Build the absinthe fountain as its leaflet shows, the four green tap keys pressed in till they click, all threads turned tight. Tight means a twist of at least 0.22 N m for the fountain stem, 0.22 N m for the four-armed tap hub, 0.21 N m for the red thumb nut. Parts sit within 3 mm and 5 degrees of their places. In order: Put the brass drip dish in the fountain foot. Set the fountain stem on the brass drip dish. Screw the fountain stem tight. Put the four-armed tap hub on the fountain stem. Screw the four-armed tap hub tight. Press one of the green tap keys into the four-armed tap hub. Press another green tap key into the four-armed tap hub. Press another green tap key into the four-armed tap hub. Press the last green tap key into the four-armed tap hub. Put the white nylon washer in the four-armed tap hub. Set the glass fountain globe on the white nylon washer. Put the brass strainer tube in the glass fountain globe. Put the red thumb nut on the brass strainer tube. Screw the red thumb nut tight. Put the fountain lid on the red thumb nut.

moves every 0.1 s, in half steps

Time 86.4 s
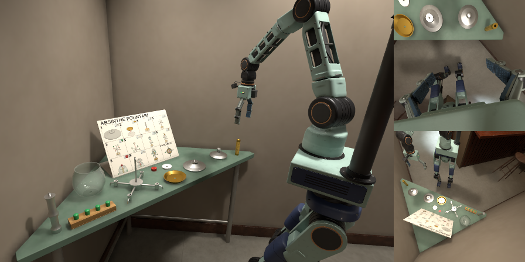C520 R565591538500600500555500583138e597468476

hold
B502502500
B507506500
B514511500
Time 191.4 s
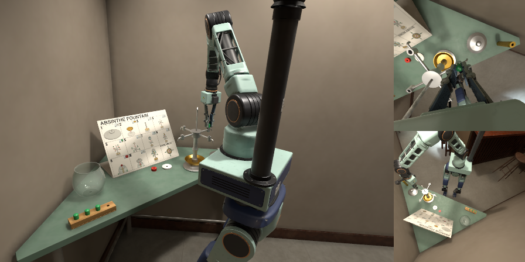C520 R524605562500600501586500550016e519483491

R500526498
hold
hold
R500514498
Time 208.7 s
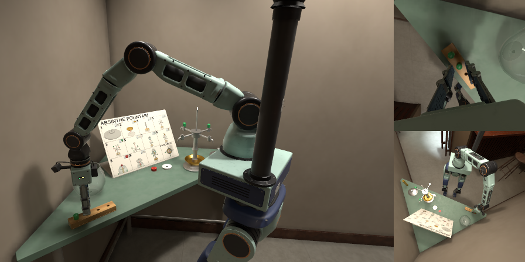C520 R403651434500600500462500593034e459513434

R500518500
R500506500
hold
R500500500500500500465
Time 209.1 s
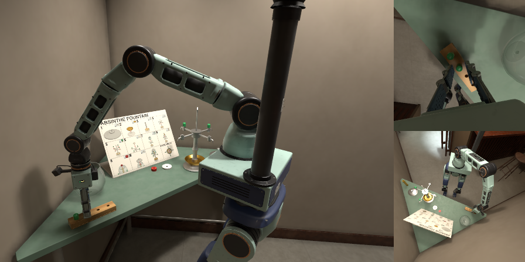C520 R403653434500600500462500592034e458515435

hold
hold
hold
hold
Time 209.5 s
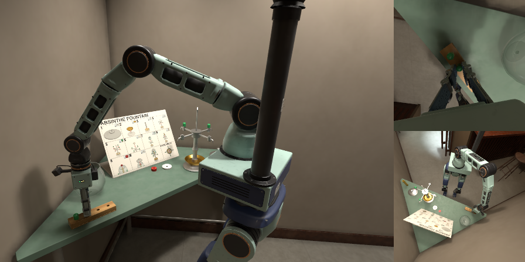C520 R403653434500600500462500592017e458515435

hold
hold
hold
R500472500
R503446504500502500500
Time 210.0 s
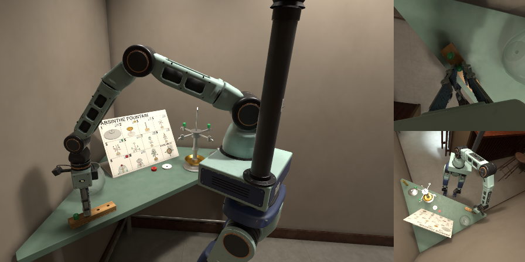C520 R403651434500600500462500592016e458513435

R526434520500508500500
R552442541500512500500
R569452556500516498500
R579462565500520498500
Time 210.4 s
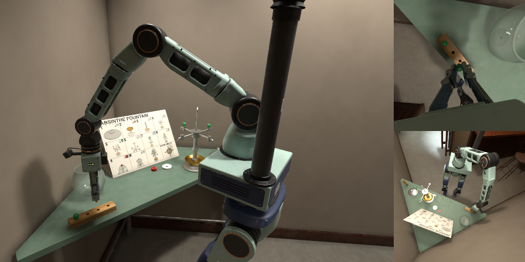C520 R413638442499600500470500595016e466499438

R581468564500522498500
R583468566500522498500e544448527
R581466566500522498500
R581468566500520498500
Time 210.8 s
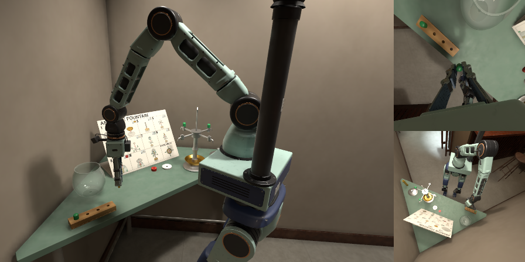C520 R431631456499600500486500599016e477487445

R581468564500520498500
R583468566500522498500
R583468566500522498500
R581468566500522498500
